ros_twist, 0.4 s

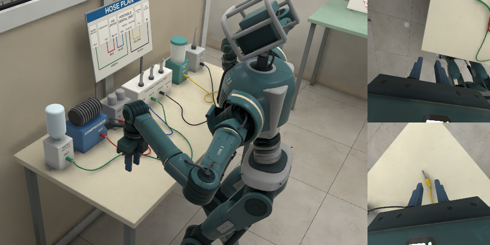R 231 -588 865, -23 -26 -94, -75 67 0, 30. L 318 401 1025, 4 -2 -100, -19 -98 1, 31. Base. Camera -159 1399 1977, 25 -78 -57, -93 -36 8

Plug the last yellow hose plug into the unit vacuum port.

right_twist: {linear: {x: 0.005, y: -0.008, z: 0.000}, angular: {x: -0.01, y: 0.00, z: 0.43}}
right_gripper: {position: 0.030}
left_twist: {linear: {x: 0.000, y: 0.000, z: 0.000}, angular: {x: 0.00, y: 0.00, z: 0.00}}
left_gripper: {position: 0.031}
cmd_vel: {linear: {x: 0.000, y: 0.000}, angular: {z: 0.000}}
